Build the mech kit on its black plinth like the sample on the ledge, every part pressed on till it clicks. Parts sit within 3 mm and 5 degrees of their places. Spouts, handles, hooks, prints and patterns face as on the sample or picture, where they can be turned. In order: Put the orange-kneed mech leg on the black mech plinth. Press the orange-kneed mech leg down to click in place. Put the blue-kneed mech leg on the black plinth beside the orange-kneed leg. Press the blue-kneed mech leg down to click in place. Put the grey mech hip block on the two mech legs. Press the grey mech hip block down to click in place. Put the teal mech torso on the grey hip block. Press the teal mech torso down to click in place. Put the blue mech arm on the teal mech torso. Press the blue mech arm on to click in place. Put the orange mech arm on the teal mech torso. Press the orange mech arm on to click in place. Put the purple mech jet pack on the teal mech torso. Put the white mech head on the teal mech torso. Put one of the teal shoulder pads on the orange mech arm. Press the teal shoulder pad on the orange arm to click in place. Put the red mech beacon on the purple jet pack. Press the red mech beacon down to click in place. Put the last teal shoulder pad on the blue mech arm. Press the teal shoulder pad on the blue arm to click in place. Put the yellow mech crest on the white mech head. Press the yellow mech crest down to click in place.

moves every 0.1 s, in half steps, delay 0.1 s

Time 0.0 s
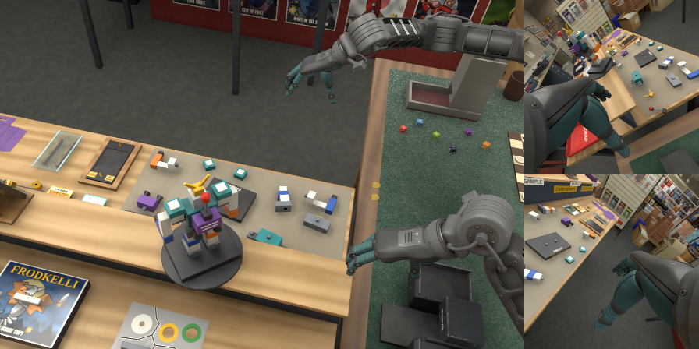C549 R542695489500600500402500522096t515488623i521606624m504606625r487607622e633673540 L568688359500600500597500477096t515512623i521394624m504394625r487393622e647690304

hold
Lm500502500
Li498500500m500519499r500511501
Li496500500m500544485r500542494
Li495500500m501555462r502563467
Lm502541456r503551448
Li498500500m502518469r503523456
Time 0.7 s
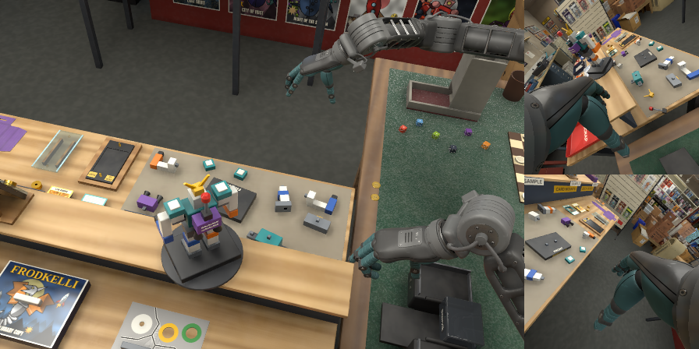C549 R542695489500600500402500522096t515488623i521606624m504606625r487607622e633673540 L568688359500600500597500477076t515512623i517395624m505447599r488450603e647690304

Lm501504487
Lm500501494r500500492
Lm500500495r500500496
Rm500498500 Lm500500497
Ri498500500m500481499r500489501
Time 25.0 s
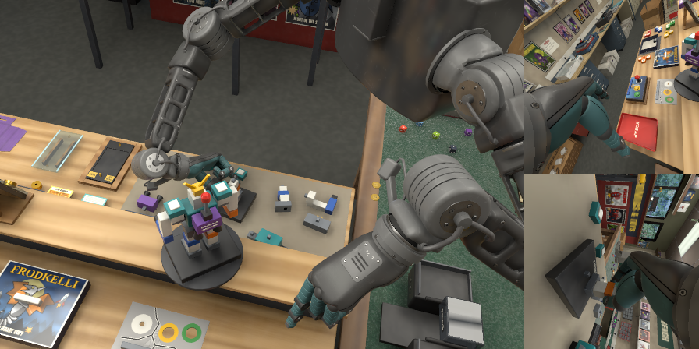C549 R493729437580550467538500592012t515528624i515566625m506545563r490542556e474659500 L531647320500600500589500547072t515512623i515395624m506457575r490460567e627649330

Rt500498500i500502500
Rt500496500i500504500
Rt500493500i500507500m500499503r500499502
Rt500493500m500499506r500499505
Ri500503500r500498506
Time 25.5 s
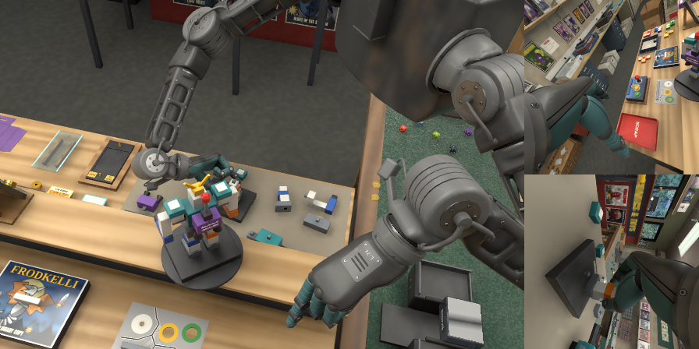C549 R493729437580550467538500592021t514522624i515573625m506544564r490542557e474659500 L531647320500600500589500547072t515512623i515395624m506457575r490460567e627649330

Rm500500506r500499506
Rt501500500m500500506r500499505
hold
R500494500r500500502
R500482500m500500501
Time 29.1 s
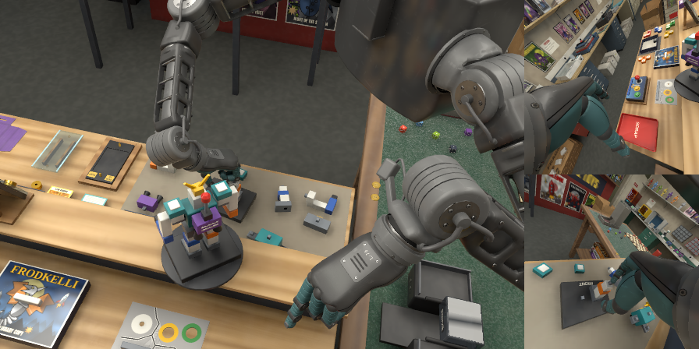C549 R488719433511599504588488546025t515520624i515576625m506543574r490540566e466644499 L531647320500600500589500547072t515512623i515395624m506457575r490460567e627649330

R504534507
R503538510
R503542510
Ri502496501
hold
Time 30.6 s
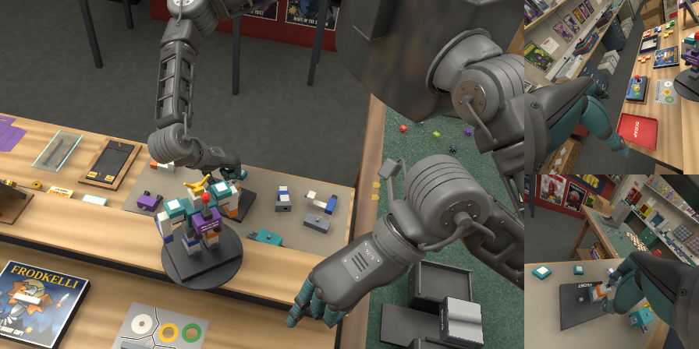C549 R489716433510599504588490546022t515520624i517569626m506543574r490540566e466643499 L531647320500600500589500547072t515512623i515395624m506457575r490460567e627649330

Ri498504500
hold
Ri499502500
R503500500497502500500t500498500i500503500
R518502503490508498500
R536500506482514497500t500498500
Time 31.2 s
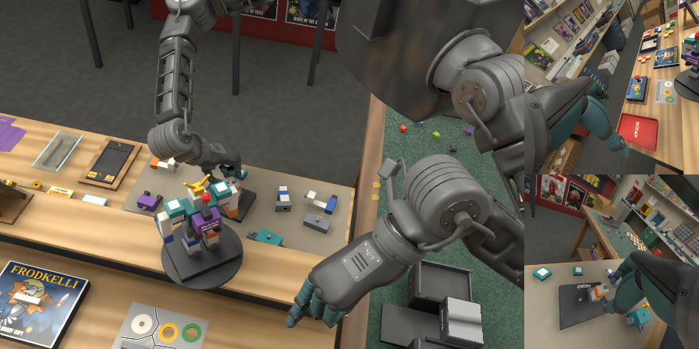C549 R489714433509600503588491546025t515519624i515575626m506543574r490540566e465641500 L531646320500600500589500547072t515512623i515395624m506457575r490460567e627649330

R557484513473520496500
R572470518466524497500
R585474528463526497500
R593492534462526495500
R596520538464526494500
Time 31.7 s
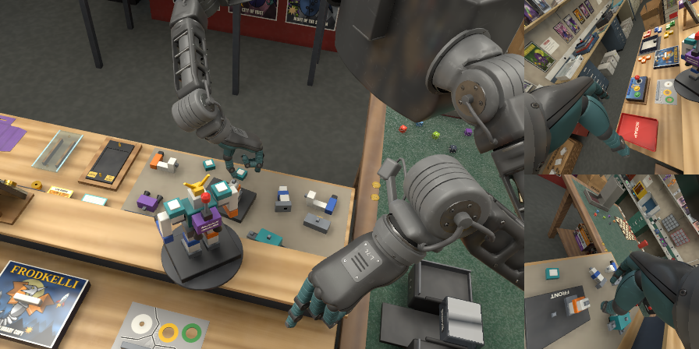C549 R504710436510597477595498531027t515518624i515576626m506543574r490540566e466642521 L531646320500600500589500546072t515512623i515395624m506457575r490460567e627649330

R592546539466522494500
R578566532472518494500
R559574521478516495500
R535566505485512497500
R517552496489508499500
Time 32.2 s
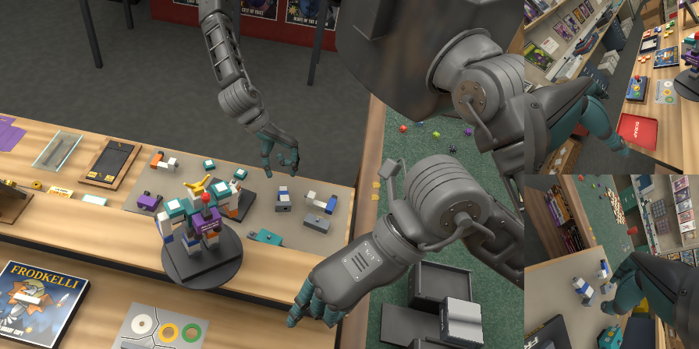C549 R525721443507587451599499512027t515518624i515576626m506543574r490540566e476649542 L531647320500600500589500547072t515512623i515395624m506457575r490460567e627649330

R505528493
hold
R497502500
hold
R500502500
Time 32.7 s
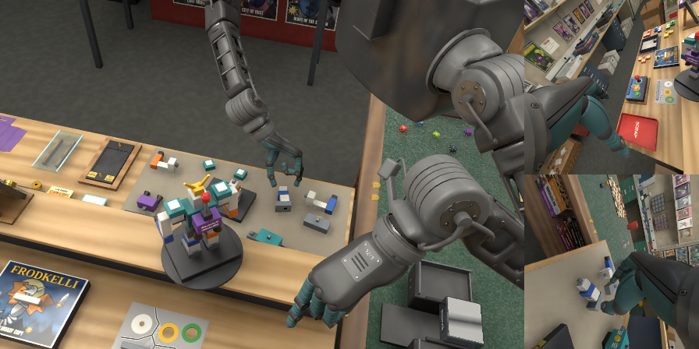C549 R527727442505584446600499508027t515518624i515576626m506543574r490540566e479652543 L531647320500600500589500547072t515512623i515395624m506457575r490460567e627649330

R502512499
R502526496e497508487
R502536493
R501540492
R502542493
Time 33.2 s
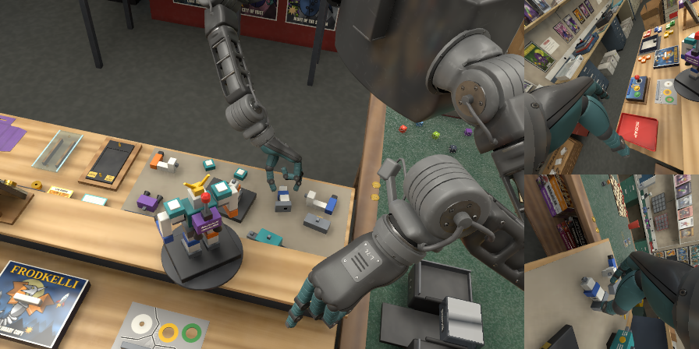C549 R528732441505584446600499508027t515518624i515576626m506543574r490540566e478654540 L531647320500600500589500547072t515512623i515395624m506457575r490460567e627649330

R502540493
R501530494
R499520496
R499512498
hold
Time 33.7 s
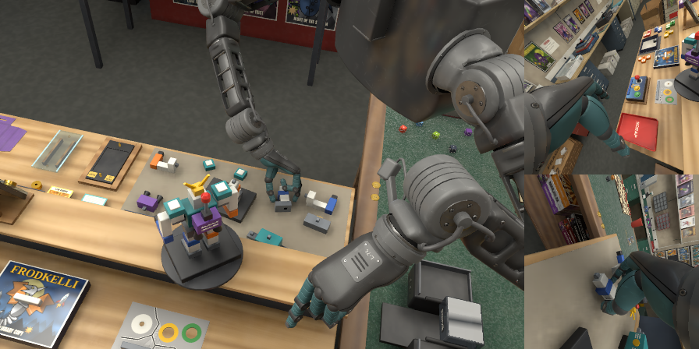C549 R528741440505584446600499508027t515518624i515576626m506543574r490540566e480658537 L531647320500600500589500547072t515512623i515395624m506457575r490460567e627649330

hold
hold
Rt500505500i500494500
hold
Rt500505500i500494500
Rt500504500i500494500
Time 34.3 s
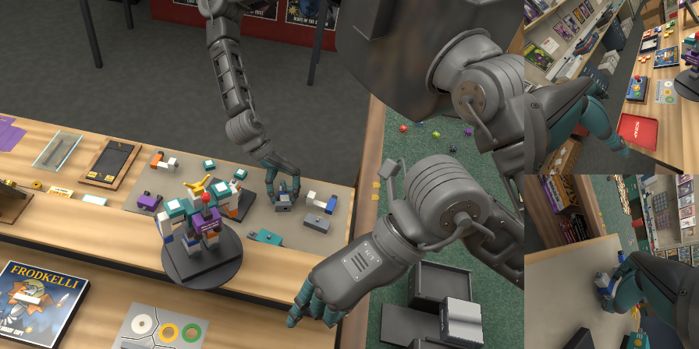C549 R528741440505584446600499508021t515522624i515571626m506543574r490540566e480659537 L531647320500600500589500547072t515512623i515395624m506457575r490460567e627649330

Rt500504500i500494500
Ri500494500
Rt500504500i500494500
Rt500504500i500493500
Rt499504500i500493500
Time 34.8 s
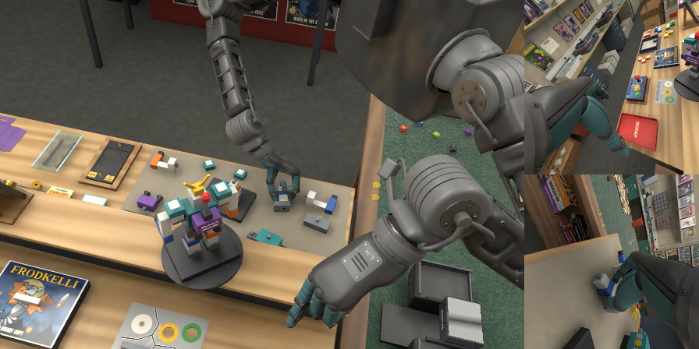C549 R528741440505584446600499508012t515526624i516564626m506543574r490540566e480659537 L531647320500600500589500547072t515512623i515395624m506457575r490460567e627649330

Rt500505499i501493498m500500499
Rt501512497i502487495m500500497r500500497
Rt502518495i503483493
Rm500500497r500500497
Rt502519495i503482494m500500497r500500497
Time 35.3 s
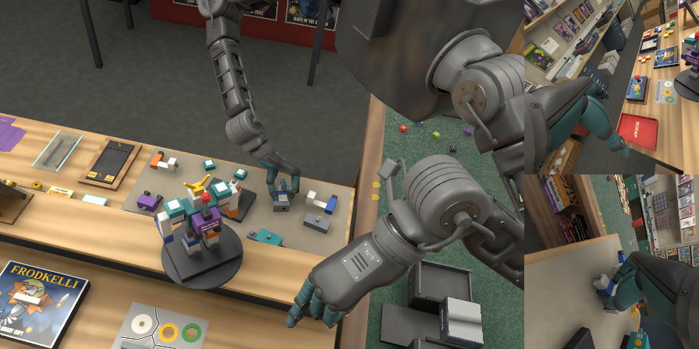C549 R528741440505584446600499508010t515527624i515561625m506544571r490540563e480659537 L531647320500600500589500547072t515512623i515395624m506457575r490460567e627649330

Rt502519494m500500497
Rm500500497r500500497
hold
R500492500m500500497r500501497
R500482500
R497466505503504497500i503481493m500500497r500501498
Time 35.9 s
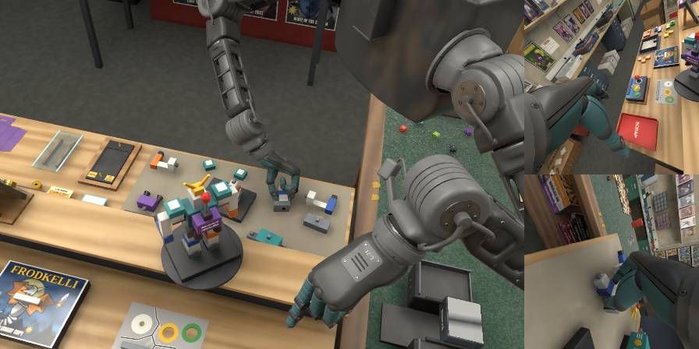C549 R528741440505584446600499508009t515528624i515561626m507544567r490540559e480658537 L531647320500600500589500547072t515512623i515395624m506457575r490460567e627649330

R490448516506508495500
R483440530511518488500m500501498r500501499
R475446542520532481500
R471456550528540474500
R466460554530542473500t501518495m500500499r500501499
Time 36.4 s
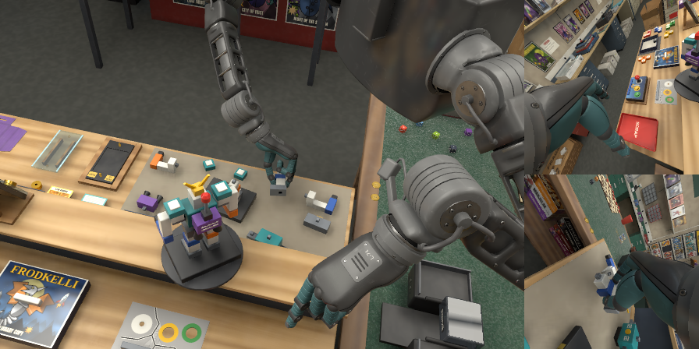C549 R525729446506588453599491495010t515528624i515561626m507545564r490542557e479651546 L531647320500600500589500547072t515512623i515395624m506457575r490460567e627649330

R461462553527542473500
R460464552525542471500
R459468544527542470500
R458474537529542469500
R456478528526542468500
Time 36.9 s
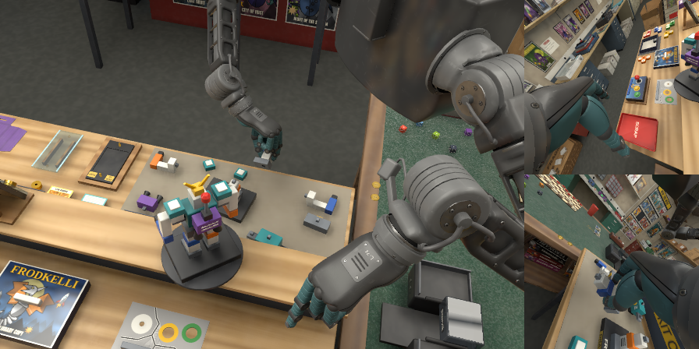C549 R515719460515595473585474454010t515528624i515561626m507545563r490543556e484639560 L531647320500600500589500547072t515512623i515395624m506457575r490460567e627649330

R457482520524542467500
R458486512524542467500
R457490502524542467500
R457494492523542465500
R456498484522540464500
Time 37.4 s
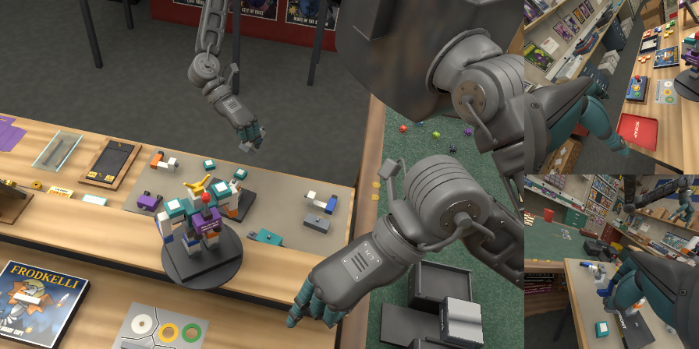C549 R505715465536592486551468420010t515528624i515561626m507545563r490543556e487634564 L531647320500600500589500547072t515512623i515395624m506457575r490460567e627649330

R456502474522540464500
R454508466521540462500
R455514454521540462500e478520467
R455518446518540462500
R456522440516540463500
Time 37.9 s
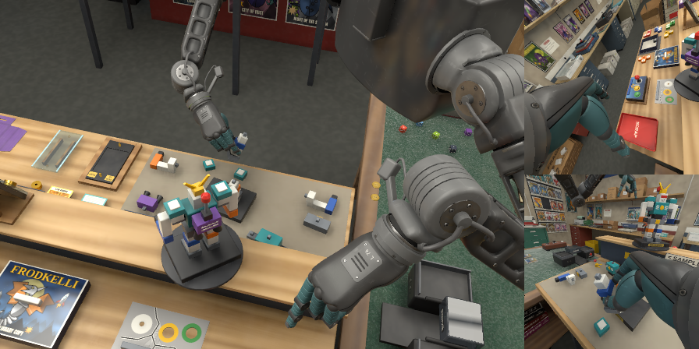C549 R494716457560578486509476403010t515528624i515561626m507545563r490543556e483638559 L531647320500600500589500547072t515512623i515395624m506457575r490460567e627649330

R458532439515538462500
R463538442515536462500
R472542450512534464500
R480540467510528471500
R489538483508522478500
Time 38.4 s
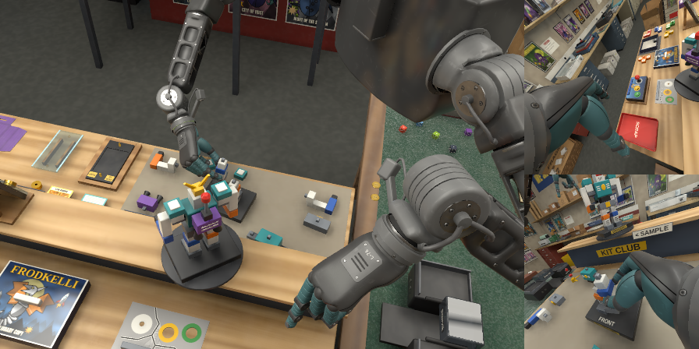C549 R484723442577557472471493405010t515528624i515561626m507545563r490543556e479648547 L531647320500600500589500547072t515512623i515395624m506457575r490460567e627649330

R494526492504514486500
hold
R500502500500502500500
hold
Rt503518495
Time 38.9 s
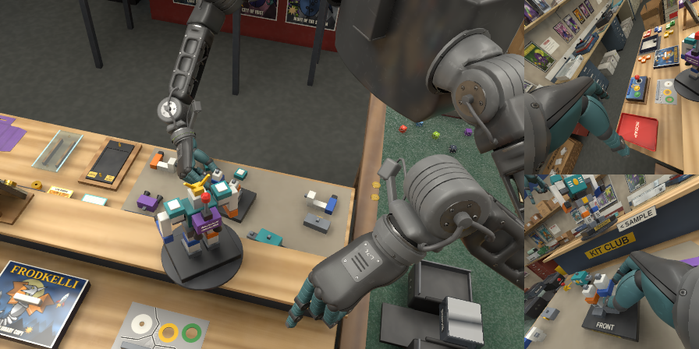C549 R483728439580549466460500408010t515528624i515561626m507545563r490543556e480652544 L531647320500600500589500547072t515512623i515395624m506457575r490460567e627649330

R504500502
R508502504500502503500
R508504504500504503500
R505508503
R501508502
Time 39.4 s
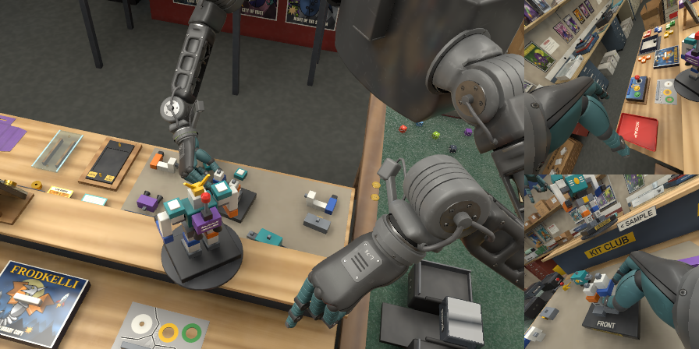C549 R484729440579550464459500409010t515528624i515561626m507545563r490543556e480652545 L531647320500600500589500547072t515512623i515395624m506457575r490460567e627649330

R500506500
R499504498
hold
hold
hold
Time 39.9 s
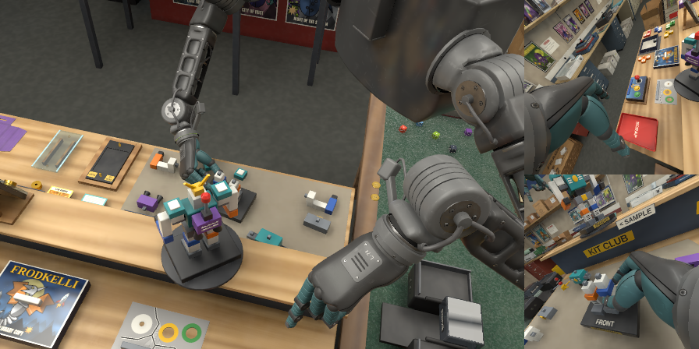C549 R484730440578550464458500409010t515528624i515561626m507545563r490543556e481653545 L531647320500600500589500547072t515512623i515395624m506457575r490460567e627649330

R501502502498498501500
R501504502497496503500
R500504500
R500504500
R500506500
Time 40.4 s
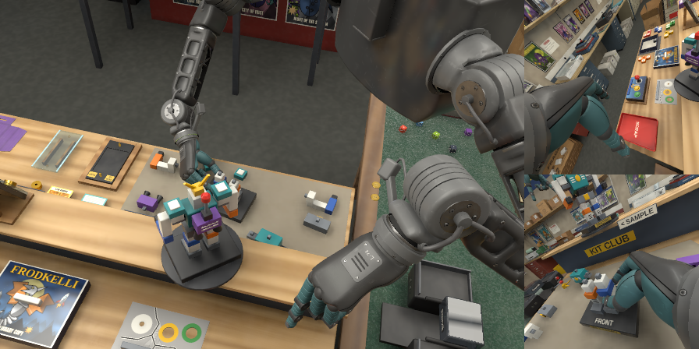C549 R484731440578551465460498408010t515528624i515561626m507545563r490543556e481654545 L531647320500600500589500547072t515512623i515395624m506457575r490460567e627649330

R500508500
R500510500
R500508500
hold
hold
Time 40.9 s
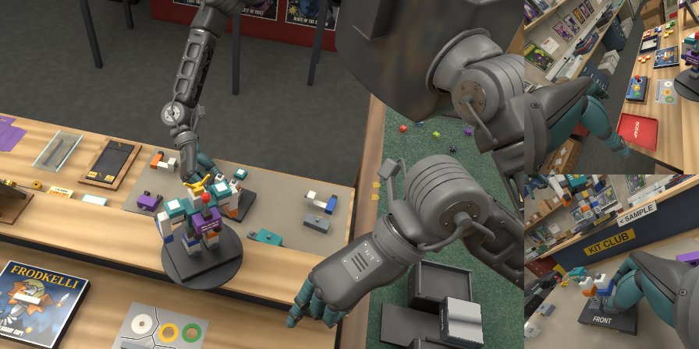C549 R484733440579551465460498408010t516528624i515561626m507545563r490543556e481655544 L531647320500600500589500547072t515512623i515395624m506457575r490460567e627649330

hold
Rt501509498i502491497
Rt500501500i500499500
Rt500498500i500502500
Rt500496500i499504500
Rt500491499i499511499m500500502r500499502
Ri500511499m500497504r500498506
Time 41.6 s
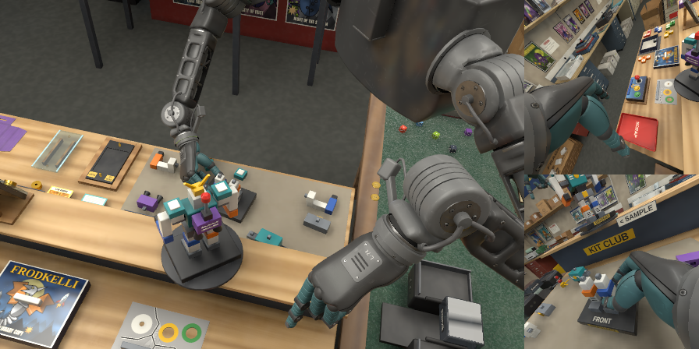C549 R484733440578551465460498408014t515525625i515564626m507545563r490543556e481655544 L531647320500600500589500547072t515512623i515395624m506457575r490460567e627649330

Rt500498500i500506500m500499507r500497507
Rm500500506r500498506
R501502502i500499500m500501506r500500504
R501502504m499500505r500500503
R494500505
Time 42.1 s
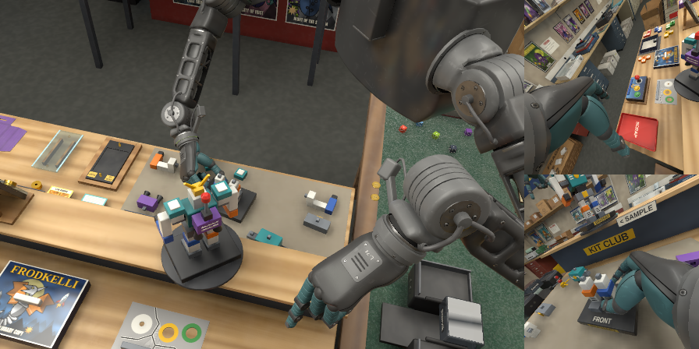C549 R484733440578551465460498408023t515520624i515573626m507543571r490540564e481655544 L531647320500600500589500547072t515512623i515395624m506457575r490460567e627649330

R484496506
R474488509498494504500
R469476513496486511500
R475460510491476520500
R487448506489466530500
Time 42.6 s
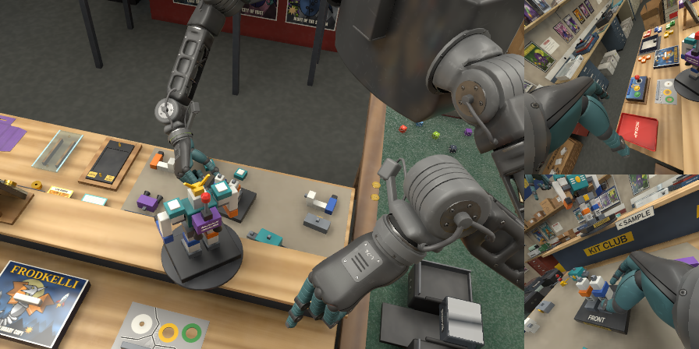C549 R480731442578553467464496407022t515521624i515573625m506543574r490540566e480653544 L531647320500600500589500547072t515512623i515395624m506457575r490460567e627649330

R497444500487460534500
R502444499487458537500
R504450499487456537500
R506458501487456537500
R506466498485458536500
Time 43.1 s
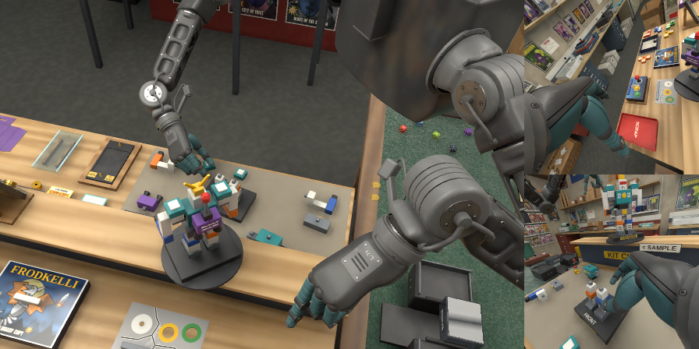C549 R478718444567573485502479402022t515521624i515573625m506543574r490540566e475645544 L531647320500600500589500547072t515512623i515395624m506457575r490460567e627649330

R506474498485458536500
R507482499485458536500
R507492499487456537500
R506502501487458537500
R507510502487458534500
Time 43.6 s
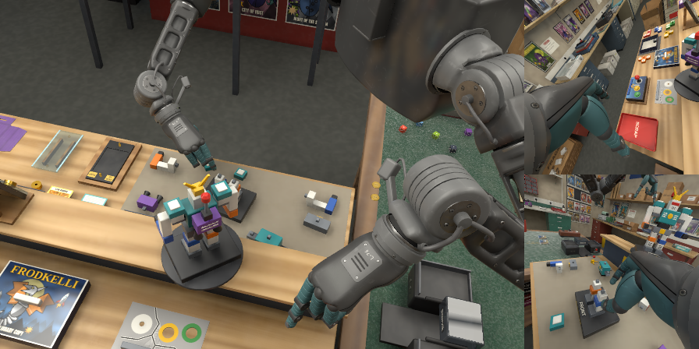C549 R479713444543590496546474415022t515521624i515573625m506543574r490540566e472641541 L531647320500600500589500547072t515512623i515395624m506457575r490460567e627649330

R507516502487460534500
R506518501488462533500
R504516499489468527500
R503512500492476519500
R501508502496486514500
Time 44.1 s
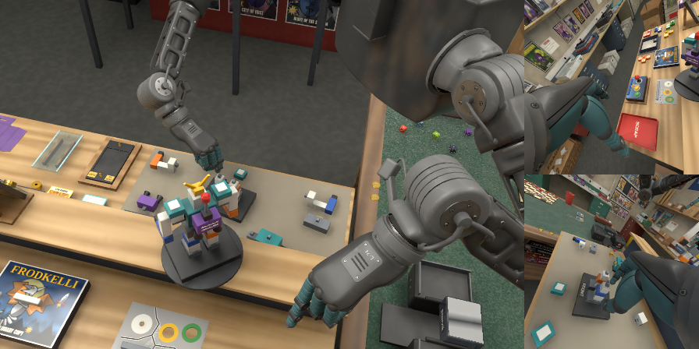C549 R479717444516599495578484439022t515521624i515573625m506543574r490540566e471640538 L531647320500600500589500547072t515512623i515395624m506457575r490460567e627649330

R500504500498494507500
hold
hold
hold
R503500500
R507500499
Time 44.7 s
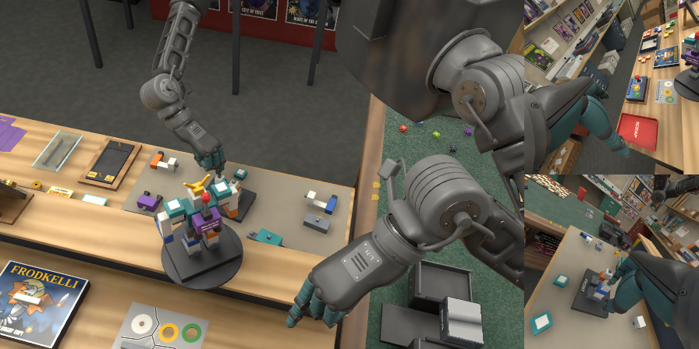C549 R479718444510599494583488445022t515521624i515573625m506543574r490540566e470640538 L531647320500600500589500547072t515512623i515395624m506457575r490460567e627649330

R507504499
R503508500
R501510502
R501514504i500499500
R502518506
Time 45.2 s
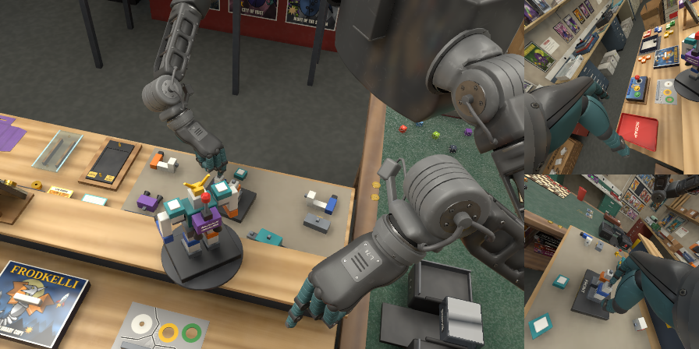C549 R480719444511599493583487445023t515521624i515574625m506543574r490540566e471641538 L531647320500600500589500547072t515512623i515395624m506457575r490460567e627649330

R504522507i500498500
R504524507i500497500
hold
R502522506504500502500i501496501
hold
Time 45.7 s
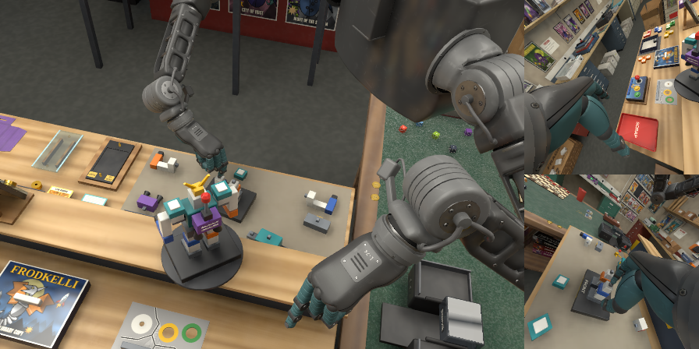C549 R480719444512599492582486445023t515521624i514574625m506543574r490540566e471641538 L531647320500600500589500547072t515512623i515395624m506457575r490460567e627649330

Ri501495501
R503528510
R503534513i501495501
R504540515
R506546516i501494500
Ri502493500
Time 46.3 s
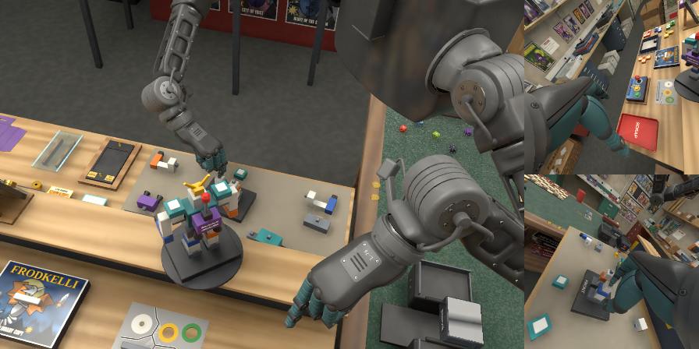C549 R480720444513599491582484445023t515521624i514575625m506543574r490540566e471642538 L531646320500600500589500547072t515512623i515395624m506457575r490460567e627649330

Ri502492500
Ri502491501
Ri502491501
Ri502490501
R508534509
R507522505i503489501
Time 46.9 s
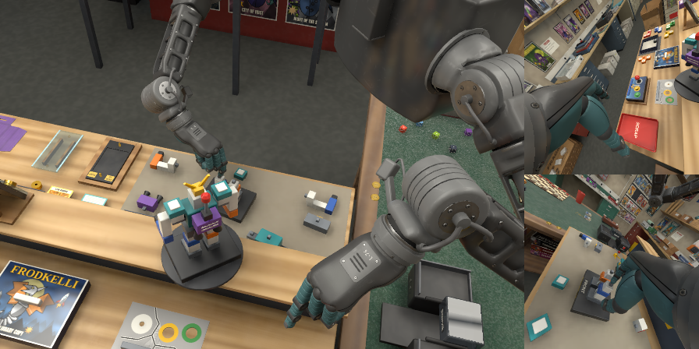C549 R480720444514599490582483445023t515521624i514575625m506543574r490540566e472642539 L531647320500600500589500547072t515512623i515395624m506457575r490460567e627649330

R506508501
R504494499i502491500
R504482499i501492499
R503474500
R499480498i499503499
